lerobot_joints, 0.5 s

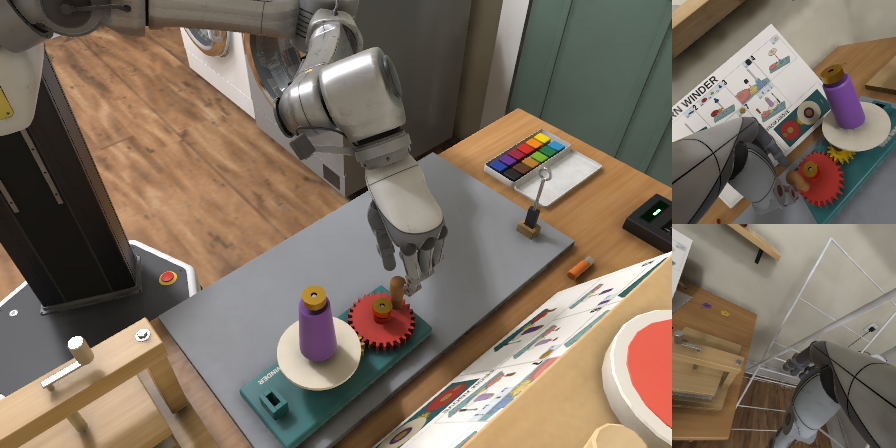R joints 100 43 -64 103 -108 95 -100, 562 7 291, 0 0 -100, 100 0 0, 104, tips 9 -10 133, 25 112 135, 7 113 135, -11 113 131. L joints -1 76 5 114 55 -69 38, 546 588 109, 1 1 -100, -97 -24 -2, 16, tips 15 -28 134, 17 -74 135, 7 -47 78, -11 -44 71. Torso joints 592. Camera 961 406 651, -68 17 -71, 27 96 -3
{"right_j1.pos": 100.2, "right_j2.pos": 42.7, "right_j3.pos": -64.0, "right_j4.pos": 103.2, "right_j5.pos": -107.7, "right_j6.pos": 94.5, "right_j7.pos": -100.2, "right_grip.pos": 100, "right_thumb_x.pos": 8.8, "right_thumb_y.pos": -10.0, "right_thumb_z.pos": 133.1, "right_index_x.pos": 24.9, "right_index_y.pos": 112.2, "right_index_z.pos": 134.9, "right_middle_x.pos": 6.5, "right_middle_y.pos": 112.7, "right_middle_z.pos": 135.3, "right_ring_x.pos": -11.4, "right_ring_y.pos": 113.1, "right_ring_z.pos": 131.4, "left_j1.pos": -1.0, "left_j2.pos": 75.9, "left_j3.pos": 5.2, "left_j4.pos": 114.3, "left_j5.pos": 55.4, "left_j6.pos": -69.0, "left_j7.pos": 38.2, "left_grip.pos": 16, "left_thumb_x.pos": 14.8, "left_thumb_y.pos": -27.8, "left_thumb_z.pos": 134.4, "left_index_x.pos": 16.6, "left_index_y.pos": -73.8, "left_index_z.pos": 135.4, "left_middle_x.pos": 6.7, "left_middle_y.pos": -46.9, "left_middle_z.pos": 78.4, "left_ring_x.pos": -10.7, "left_ring_y.pos": -43.6, "left_ring_z.pos": 71.2, "t1.pos": 592.4}

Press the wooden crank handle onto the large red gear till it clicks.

{"right_j1.pos": 100.2, "right_j2.pos": 42.7, "right_j3.pos": -64.0, "right_j4.pos": 103.2, "right_j5.pos": -107.7, "right_j6.pos": 94.5, "right_j7.pos": -100.2, "right_grip.pos": 100, "right_thumb_x.pos": 8.8, "right_thumb_y.pos": -9.9, "right_thumb_z.pos": 133.1, "right_index_x.pos": 24.9, "right_index_y.pos": 112.2, "right_index_z.pos": 134.9, "right_middle_x.pos": 6.5, "right_middle_y.pos": 112.7, "right_middle_z.pos": 135.4, "right_ring_x.pos": -11.4, "right_ring_y.pos": 113.0, "right_ring_z.pos": 131.4, "left_j1.pos": -0.6, "left_j2.pos": 76.3, "left_j3.pos": 5.5, "left_j4.pos": 114.2, "left_j5.pos": 56.2, "left_j6.pos": -69.5, "left_j7.pos": 38.3, "left_grip.pos": 10, "left_thumb_x.pos": 15.8, "left_thumb_y.pos": -32.8, "left_thumb_z.pos": 134.4, "left_index_x.pos": 16.6, "left_index_y.pos": -69.8, "left_index_z.pos": 135.5, "left_middle_x.pos": 6.8, "left_middle_y.pos": -47.1, "left_middle_z.pos": 79.4, "left_ring_x.pos": -10.7, "left_ring_y.pos": -43.6, "left_ring_z.pos": 71.3, "t1.pos": 592.4}
